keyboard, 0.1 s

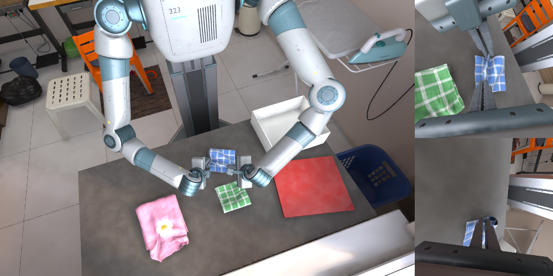R -69 1015 510, 19 70 69, 2 -71 71, 7. L 35 1020 479, -36 79 50, 0 -54 84, 3. Base. Camera 1048, -6 85 53, 100 7 0

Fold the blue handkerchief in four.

R> s1 z10 L> s1 z2
